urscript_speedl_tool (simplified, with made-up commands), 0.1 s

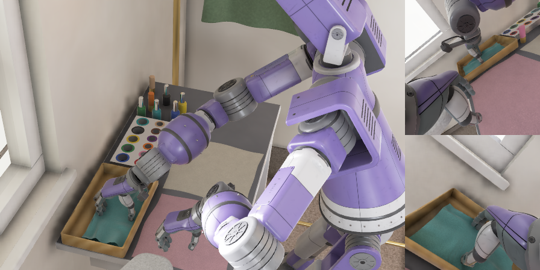R -182 1260 1196, 0 100 0, -97 0 25, 69, tips 15 6 125, 21 91 126, 4 88 125, -12 91 122. L -5 1217 1061, 0 100 0, 97 0 -25, 44, tips 15 -18 124, 21 -77 126, 4 -77 126, -13 -77 122. Base. Camera 1281, 3 63 78, 100 -4 0

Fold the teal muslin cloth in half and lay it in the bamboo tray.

right: speedl(in_tool([0.000, 0.000, 0.000, 0.00, 0.00, 0.00]), a=5)
right: rq_move(40)
right: set_thumb([0.008, -0.007, -0.009])
right: set_index([0.010, 0.011, -0.010])
right: set_middle([0.000, 0.000, 0.000])
right: set_ring([0.000, 0.000, 0.000])
left: speedl(in_tool([0.000, 0.000, 0.000, 0.00, 0.00, 0.00]), a=5)
left: rq_move(137)
left: set_thumb([0.000, 0.000, 0.000])
left: set_index([0.000, 0.000, 0.000])
left: set_middle([0.000, 0.000, 0.000])
left: set_ring([0.000, 0.000, 0.000])
set_base([0.000, 0.000, 0.00])
